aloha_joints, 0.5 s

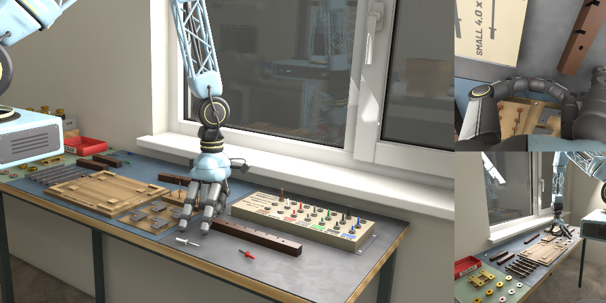R joints 23 46 -9 123 10 10 131, 498 -289 3, -2 -8 -100, -99 -17 4, 0, tips 0 -14 157, 30 119 162, 0 7 159, -30 118 163. Torso joints 513. Camera -449 -945 509, 80 53 -27, 55 -83 2
[0.403, 0.800, -0.157, 2.151, 0.183, 0.182, 2.279, 0.00, 0.000, -0.014, 0.157, 0.030, 0.119, 0.162, 0.000, 0.007, 0.159, -0.030, 0.118, 0.163, 0.513]

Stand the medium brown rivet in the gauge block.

[0.390, 0.764, -0.173, 2.162, 0.185, 0.212, 2.276, 0.00, 0.000, -0.009, 0.155, 0.030, 0.104, 0.172, 0.000, 0.002, 0.157, -0.030, 0.107, 0.171, 0.513]
